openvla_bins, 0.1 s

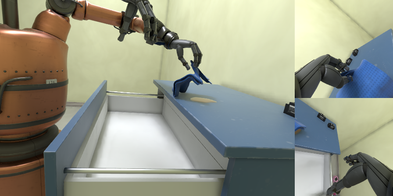R -26 -139 404, -10 97 23, 78 22 -58, 81, tips 13 -10 103, 18 89 104, 3 90 105, -11 90 102. L 157 -115 616, 29 96 -5, -77 26 57, 14, tips 12 -23 104, 19 -50 105, 4 -49 105, -11 -48 103. Camera 330, 10 -97 -23

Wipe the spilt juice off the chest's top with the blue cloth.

128 128 128 128 128 128 255 128 128 128 128 128 128 128 128 128 128 128 128 135 139 125 128 128 128 0 128 128 128 128 128 128 128 128 128 128 128 128
